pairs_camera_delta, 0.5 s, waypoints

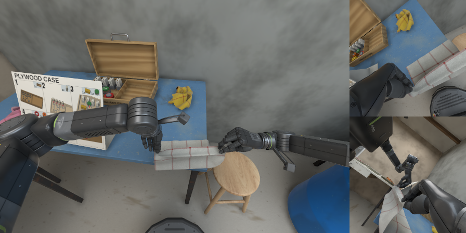R 181 125 527, -79 42 44, -61 -54 -57, 0, tips 15 41 125, 25 49 125, 5 49 126, -10 43 56, -22 42 51. L -62 119 515, 4 88 48, 9 47 -88, 0, tips 14 -40 125, 20 -49 125, 3 -47 126, -12 -47 122, -28 -49 109. Base. Head 0 42. Camera 559, 0 -69 -73

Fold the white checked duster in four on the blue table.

R: position x=+0 y=+0 z=+38 thumb thumb_x=+3 thumb_y=+22 thumb_z=-10 index index_x=-4 index_y=-10 index_z=-4 middle middle_x=+1 middle_y=-10 middle_z=-6 ring ring_x=+0 ring_y=+0 ring_z=+0 little little_x=+0 little_y=+0 little_z=+0 | L: position x=-2 y=-1 z=+43 rotation rx=-4.3 ry=-1.0 rz=-1.7 thumb thumb_x=+4 thumb_y=-23 thumb_z=-9 index index_x=+0 index_y=+13 index_z=-4 middle middle_x=+1 middle_y=+6 middle_z=-4 ring ring_x=+0 ring_y=+0 ring_z=+0 little little_x=+0 little_y=+0 little_z=+0 | base forward=-1 left=-1 turn_left=+0.0 | head pan=-0.1 tilt=+0.0
